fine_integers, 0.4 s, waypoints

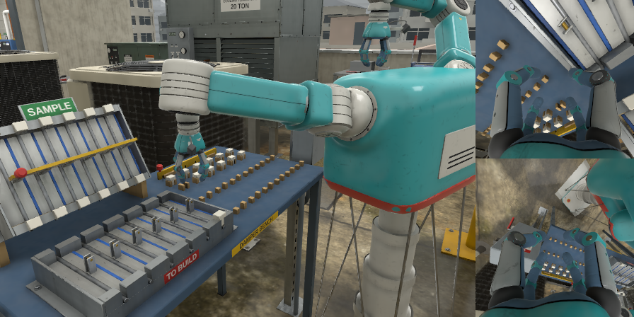R 270 -197 396, 1 0 -100, 0 100 0, 40, tips 0 -27 123, 26 0 123, 0 26 123, -26 0 123. L 377 449 114, 2 -1 -100, -36 93 -2, 60, tips 0 36 123, 36 0 123, 0 -37 123, -36 0 123. Base. Camera -448 859 488, 77 -54 -34, -57 -82 -1
27031,-19700,39602,23,31356,52,3974,0,-2671,12313,2644,0,12295,0,2644,12295,-2644,0,12294,37721,44897,11361,-5796,30726,-270,5991,0,3621,12282,3608,0,12313,0,-3710,12349,-3609,0,12274,0,0,0

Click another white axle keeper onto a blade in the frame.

27024,-19731,39610,21,31368,53,4025,0,-2693,12346,2676,0,12305,0,2676,12304,-2675,0,12304,52776,43220,11408,-5780,30794,-146,5963,0,3636,12282,3623,0,12243,0,-3701,12357,-3634,0,12272,0,2,3
